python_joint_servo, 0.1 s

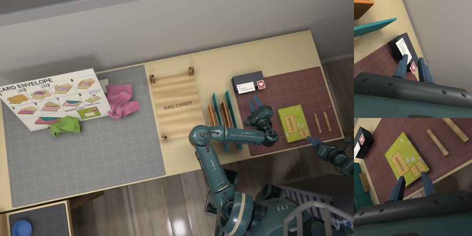R joints 70 46 -65 125 -117 73 71, 458 -79 886, 47 42 -78, 18 -91 -38, 39. L joints 87 45 -96 120 19 -102 -24, 543 247 915, 80 46 -38, 56 -35 75, 25. Torso joints 263. Base. Camera 158 493 2092, 15 5 -99, 33 -95 0
right.servo_j([1.218, 0.804, -1.135, 2.183, -2.044, 1.280, 1.237])
right.gripper.move(0.039)
left.servo_j([1.526, 0.787, -1.676, 2.099, 0.324, -1.782, -0.420])
left.gripper.move(0.025)
torso.move(0.263)
base.move(0.000, 0.000, 0.000)

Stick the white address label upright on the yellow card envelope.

right.servo_j([1.257, 0.758, -1.180, 2.201, -2.110, 1.326, 1.160])
right.gripper.move(0.037)
left.servo_j([1.525, 0.782, -1.674, 2.095, 0.325, -1.787, -0.417])
